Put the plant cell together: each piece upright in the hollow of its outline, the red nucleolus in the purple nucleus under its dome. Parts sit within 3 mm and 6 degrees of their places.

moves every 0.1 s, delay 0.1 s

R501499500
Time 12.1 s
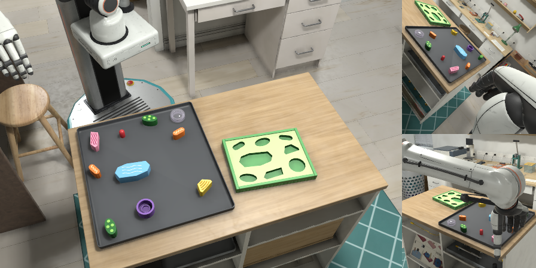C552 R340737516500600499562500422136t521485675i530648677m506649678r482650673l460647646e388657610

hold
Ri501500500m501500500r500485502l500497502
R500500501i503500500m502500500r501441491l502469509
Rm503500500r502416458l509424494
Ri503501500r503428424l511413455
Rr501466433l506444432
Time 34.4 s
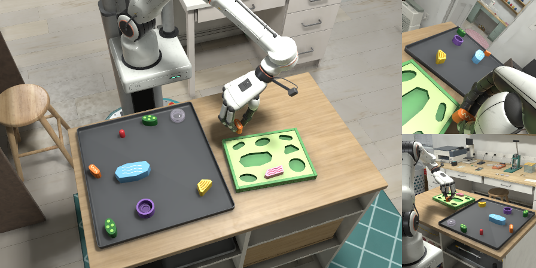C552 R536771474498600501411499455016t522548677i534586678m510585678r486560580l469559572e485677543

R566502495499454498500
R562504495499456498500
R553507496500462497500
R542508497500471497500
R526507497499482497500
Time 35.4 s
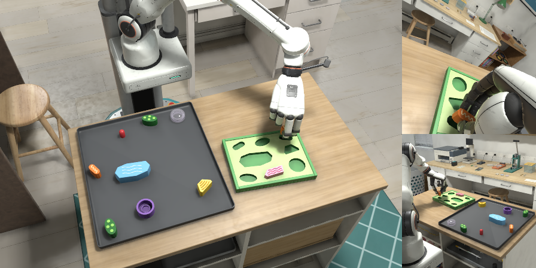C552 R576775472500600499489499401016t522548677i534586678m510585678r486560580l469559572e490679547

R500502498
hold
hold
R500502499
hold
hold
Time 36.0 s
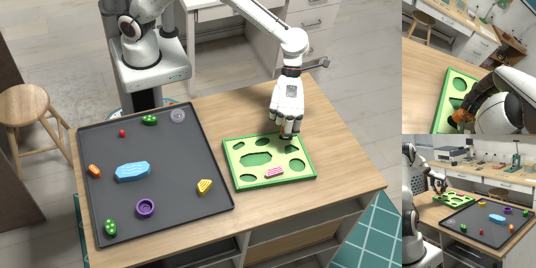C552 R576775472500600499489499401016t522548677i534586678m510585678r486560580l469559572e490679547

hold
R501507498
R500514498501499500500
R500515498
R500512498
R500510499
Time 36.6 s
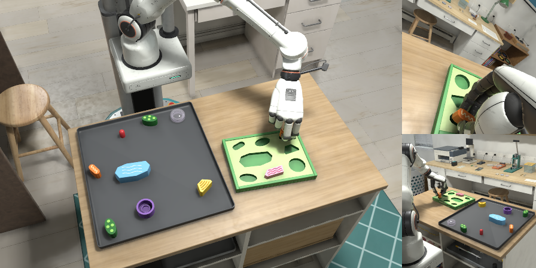C552 R576780472500600500490500400016t522548677i534586678m510585678r486560580l469559572e491680546

R500510499
hold
hold
hold
hold
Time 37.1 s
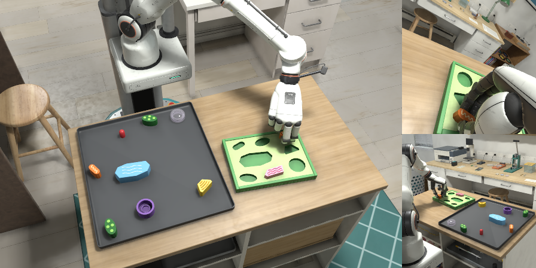C552 R576783472500600500490500400016t522548677i534586678m510585678r486560580l469559572e491681546

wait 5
Rt501505499i500498500m499497499
Rt501500500i500499500m500499500
Rt500499500i500501500m500501500
Rt500499500i500501500m500502500
Rt500498500i500503500m500503500
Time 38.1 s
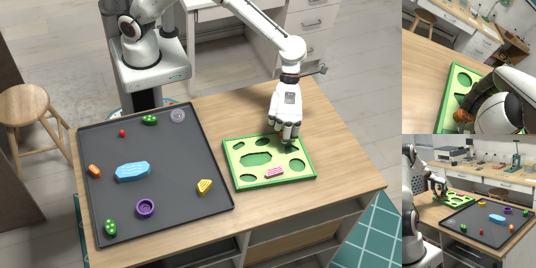C552 R576782472500600500490500400020t522546677i534587678m509587679r486560580l469559572e491681546

Rt500498500i500503500m500503500
Rt500497500m500503500
Rr500500504l501498505
Rr500499505l500498504
Rr500499505
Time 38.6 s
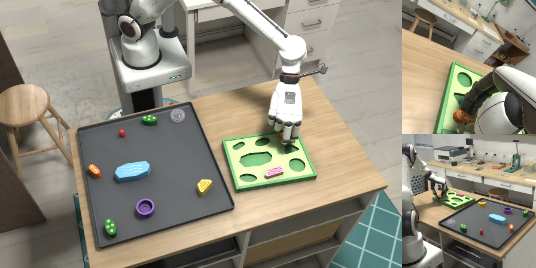C552 R576782472500600500490500400026t522543677i534590678m509590679r486560583l469557575e491681546

R501497499l500499502
R501490499r500500503l501500502
R496483498500503500500r500498504l501500502
R488479496500508500500r500497505l501500502
R475481492500515500500t499498500i500502500m500502500r500498505l500500502
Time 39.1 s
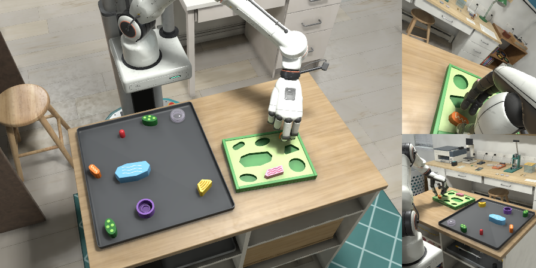C552 R575777472500600500487500401026t522543677i534590678m509590679r486558588l469557578e490679546

R461489489500525500500r500500503l500500502
R448496486501534501500r500500502l500500502
R442500485501538501500r500501502l500500502
R438502484501540501500m500500499l500500502
R437502484501540502500l501500502
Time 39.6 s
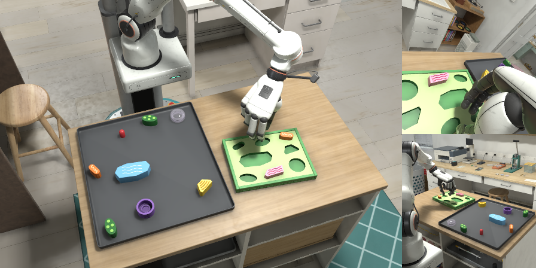C552 R549772466502600499436501423030t521541677i534592678m509592679r486557593l469557581e485677544

R436502484501541502500l501500502
R437502484501541502500
R436502484501542502500l500499501
R438503484501541502500l500499501
R437503483501541502500
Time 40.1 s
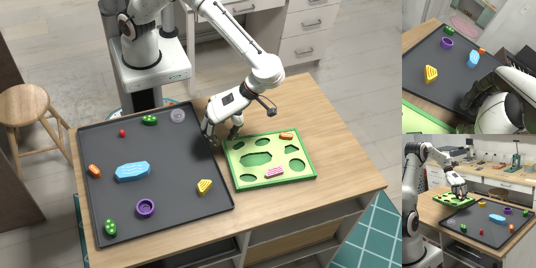C552 R515772458502600499400502490030t521541677i534592678m509592678r486557594l469556584e480679533

R437502483502540502500
R438502484502540501500
R437502483501541501500
R436502483501541501500
R438502483501540501500
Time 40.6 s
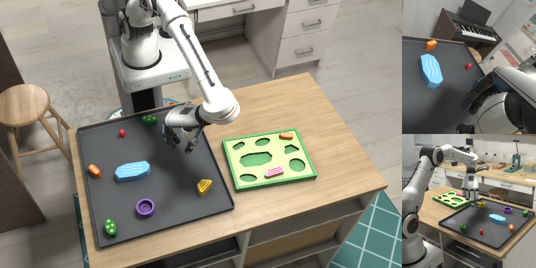C552 R477772448501600499427501569030t521541677i534592678m509592678r486557594l469556584e464684516

R437502483501540501500
R438501483501539500500
R437501482500540500500
R437501482500540501500
R438501483500539501500
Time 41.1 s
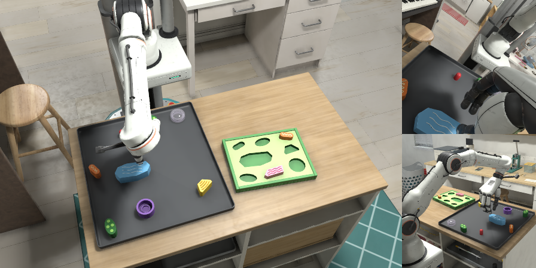C552 R446772441500600500489500599030t521541677i534592678m509592678r486557594l469556584e447690505

R437500482500539500500
R440500482499537500500
R442500483499535500500
R454500486499528500500
R469500489499518500500
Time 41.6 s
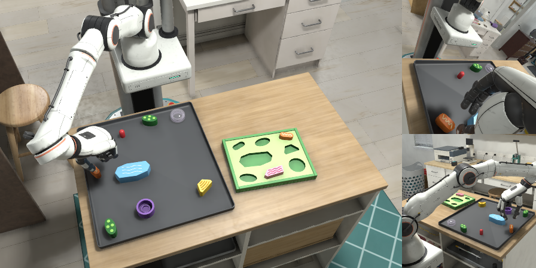C552 R413772433500600501557499582030t521541677i534592678m509592678r486557594l469556584e423702498

R483500491499510501500
hold
R499499495
hold
hold
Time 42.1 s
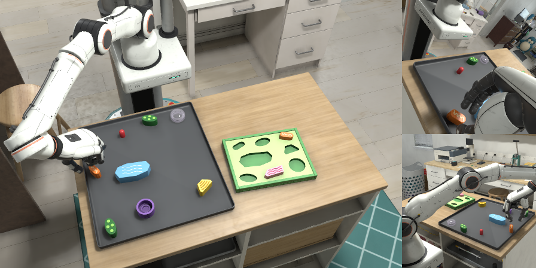C552 R407772431500600500568500573030t521541677i534592678m509592678r486557594l469556584e417705498

R505510501
R509521506500499500500
R510525507
R507523505t500502500i500498500m500498501
R503519501500499500500t501505499m500499500l501500500
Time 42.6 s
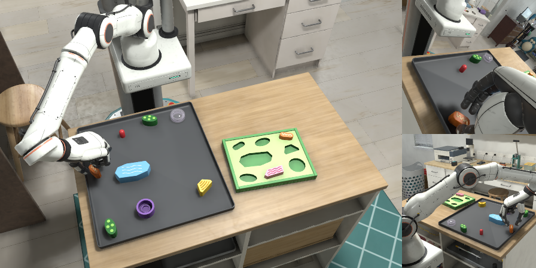C552 R411781435500600500567500574030t521541677i534592678m509592678r486557594l469556584e418700500

R501516499t500502500m500498500
R500510498
Rt500499500
Rl500500501
Rt500504500i500496500m500497500
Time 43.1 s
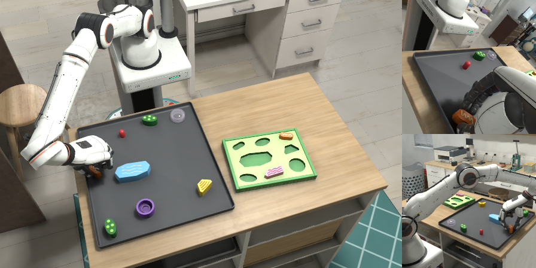C552 R411786435500600500567500575025t521543677i534590678m509590678r486557594l470556584e418700500

R500501497t500505500i500494500m500495500
Rt500505500i500494500
Rt500502500i500494500m500495500
Rt500504499i499498499m500499499l500500499
Rt501508498i499497499m499498499r500500498l500500498
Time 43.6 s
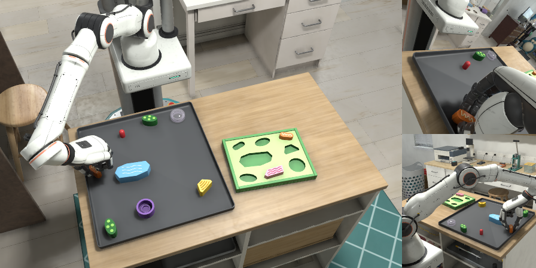C552 R411786435500600500567500575018t521545677i534584679m509585678r486557594l470556585e418701500

Rt501513496i499496498m499497498r500500496l501500496
Rr500500496l501501496
Ri499494498m500495498r500500496l501501496
Ri499493498r500500496l501501496
Rr500501496
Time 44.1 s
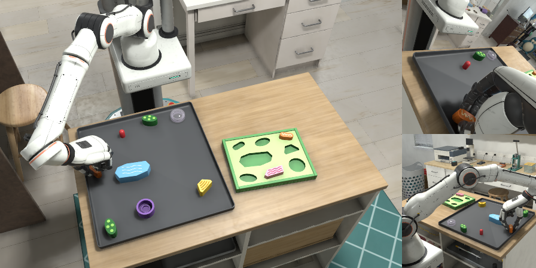C552 R411786435500600500567500575016t521548676i534585678m509586678r486557589l470557580e418701500

Rr500501496l500501497
Rr500501496l500501497
R500499497
R500491497r499501496l500501497
R501481497
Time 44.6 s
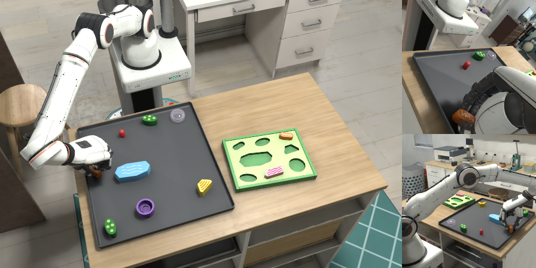C552 R411785435500600500567500575016t521548676i534585678m509586678r486558583l470558575e418701500

R504471499500496500500
R508469501500490500500r500502498l500501499
R516477503501480500500
R523489505501471501500
R530498506501463501500
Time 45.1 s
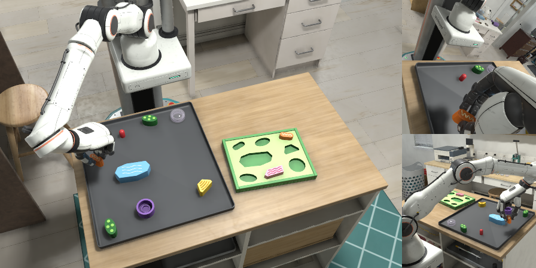C552 R417771438501600498542502591016t521548676i534585678m509586678r486560579l469560573e425694503

R533500508502458501500
R535501507502455501500
R537501506502452501500
R538502505502451501500
R538501503502452501500
